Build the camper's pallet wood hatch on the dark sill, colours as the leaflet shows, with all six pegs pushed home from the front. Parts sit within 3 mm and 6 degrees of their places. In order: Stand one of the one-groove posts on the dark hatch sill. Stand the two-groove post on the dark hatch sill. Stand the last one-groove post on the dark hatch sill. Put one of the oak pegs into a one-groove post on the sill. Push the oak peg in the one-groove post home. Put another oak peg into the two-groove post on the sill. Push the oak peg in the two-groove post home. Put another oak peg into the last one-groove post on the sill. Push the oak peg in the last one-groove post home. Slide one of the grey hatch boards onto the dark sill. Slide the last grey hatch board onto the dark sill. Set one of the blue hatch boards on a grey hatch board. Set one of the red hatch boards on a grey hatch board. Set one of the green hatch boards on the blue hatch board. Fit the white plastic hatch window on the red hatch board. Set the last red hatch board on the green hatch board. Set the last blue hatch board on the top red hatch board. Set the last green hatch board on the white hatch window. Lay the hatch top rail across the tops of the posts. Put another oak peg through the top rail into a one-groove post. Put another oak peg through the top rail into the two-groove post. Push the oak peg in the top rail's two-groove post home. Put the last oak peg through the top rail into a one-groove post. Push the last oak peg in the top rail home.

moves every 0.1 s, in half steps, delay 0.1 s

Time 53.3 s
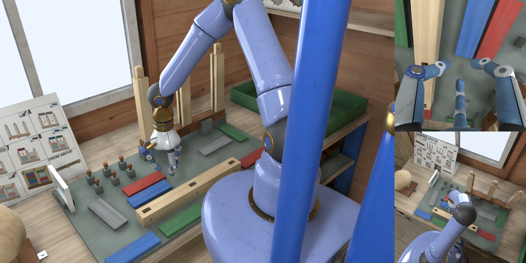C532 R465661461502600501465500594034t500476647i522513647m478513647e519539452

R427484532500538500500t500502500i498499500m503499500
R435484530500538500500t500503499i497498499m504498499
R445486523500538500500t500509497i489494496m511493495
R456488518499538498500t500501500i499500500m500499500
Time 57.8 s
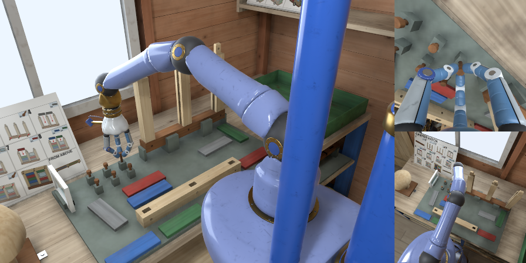C532 R426663485501600496565503576009t500488646i511507646m489506646e492566454

R564430486511496519500
R587434479514494526500
R599440481516492530500e621378470
R602444481518492529500e618396459
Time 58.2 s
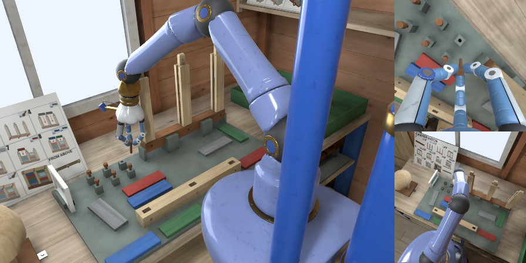C532 R442649482483598507561505579009t500488646i511507646m489506646e513540450

R605452493520494528500e609414449
R607464503523494527500e599432447
R608478518527494525500
R604490533528496522500
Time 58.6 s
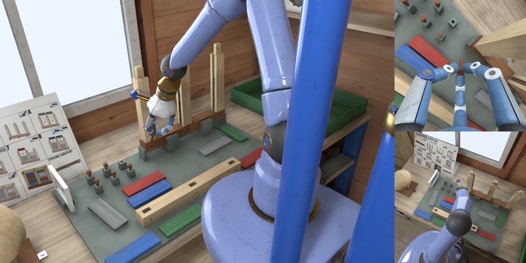C532 R464641483463590522557503582009t500488646i511507646m489506646e533525439

R600504544530498521500
R597512552532498521500
R593520558534500517500
R592524565536500516500
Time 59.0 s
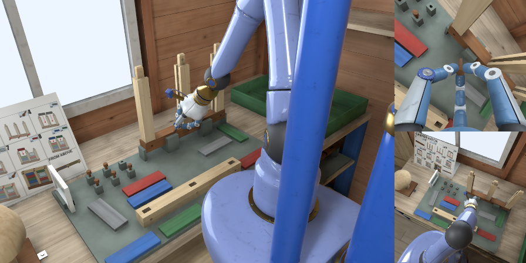C532 R484642494450576541556492583009t500488646i511507646m489506646e540523438

R587530570536500516500
R584534571536502516500
R578538574537502514500
R575540576537500514500
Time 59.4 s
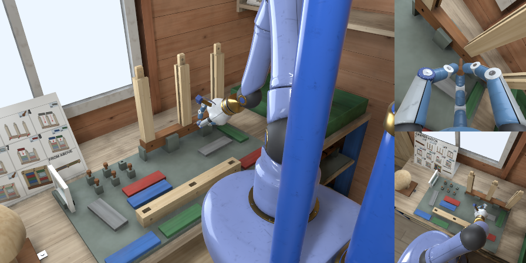C532 R503650511442555560557475578009t500488646i511507646m489506646e548535452

R572546579537500514500
R567550579539502513500
R564554581539502513500
R559554580538500511500
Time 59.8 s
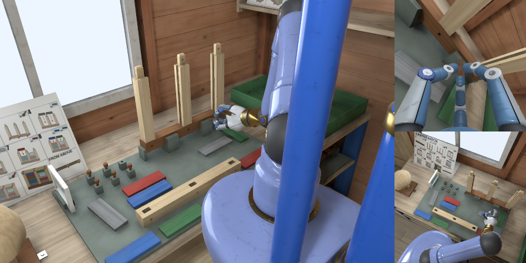C532 R517660528438532572560461570009t500488646i511507646m489506646e560557467

R554550574536500510500
R545542563531502510500
R532532545523502507500
R521522530515502504500
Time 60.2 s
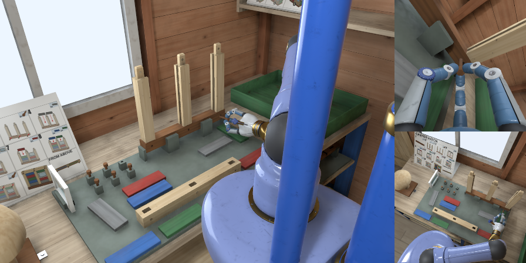C532 R526667540436513576562451561009t500488646i511507646m489506646e568578472

R510510517
hold
hold
Ri486491491m515490490
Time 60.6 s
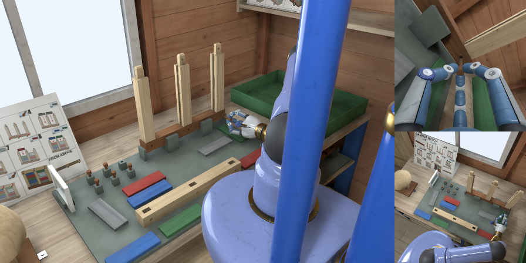C532 R527668541437512576563450560009t500488646i511507646m489506646e569582473

hold
hold
hold
R498500501
hold
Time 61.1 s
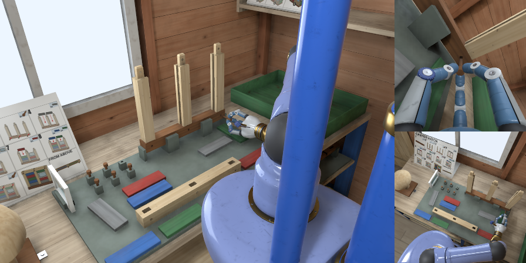C532 R526668541437512577563450560009t500488646i511506646m489506646e569582473

hold
hold
R497500503
R494498507
R491498509
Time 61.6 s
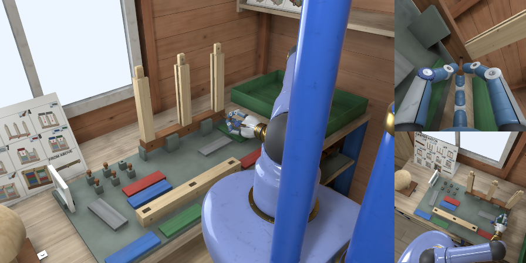C532 R526668542437512577563450560009t500488646i511506646m489506646e568582473

R490500511
R489502514
R487504515
R484504518
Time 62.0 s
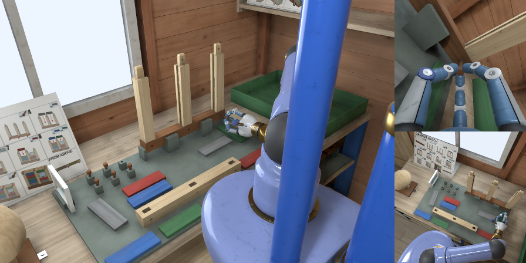C532 R523668545437512577563450560009t500488646i511506646m489506646e567583474

R483504521
R481502522
R484502518
R490500511
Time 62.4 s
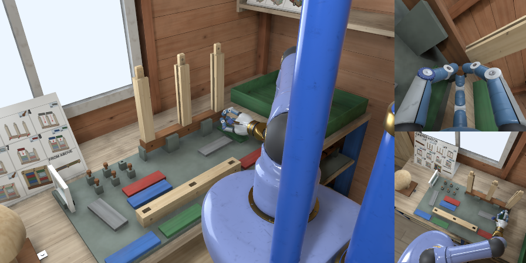C532 R520669549437512576563450560009t500488646i511506645m489506646e564585474

R497500503
hold
hold
hold
Ri487491492
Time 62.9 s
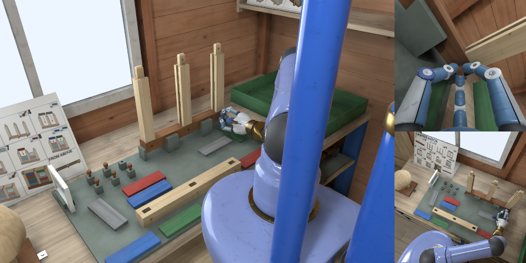C532 R519669549437512577563450560009t500488646i511506645m489506646e564585475

Rt500506497i493495497m508495496
R498500501t500501500i499500500m501500500
Rt500499500i501501500m499500500
R497500503t500499500m499501500
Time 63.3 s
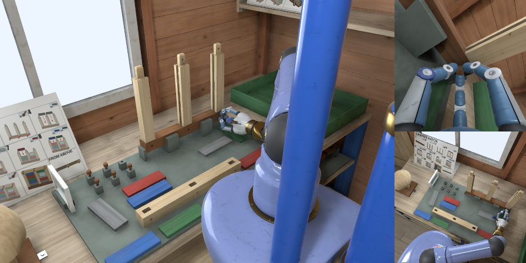C532 R519669550437512577563450560012t500486647i512507646m487507647e564585475

Rt500498499i502501499m498501499
Rt500497499m498501499
R503500497t500496500i504502500m497502500
R508500490i503502500
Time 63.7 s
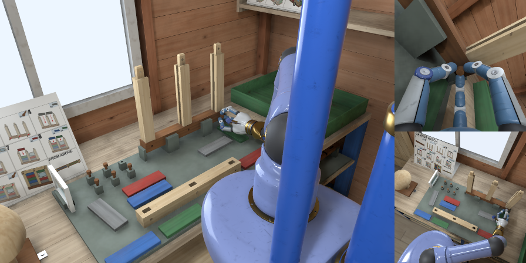C532 R519669550437512577563450560017t500483646i514508645m486508646e564585475

R514498483i502501501
R518498481t500498500i501501501m498501500
R517498490i501501501
R516492501m499501500
